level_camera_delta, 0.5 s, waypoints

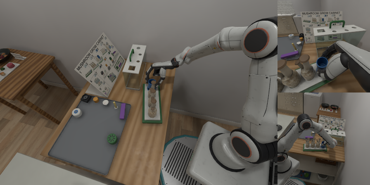R 71 696 563, -37 83 -43, -76 0 65, 47, tips 22 30 176, 34 98 178, 9 99 178, -15 61 79, -31 59 72. Base. Camera 791, -3 82 57, 100 4 0

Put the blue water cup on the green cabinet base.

R499515500500500500485t502520496i499490498m499491497r500500500l501500501 B500500500
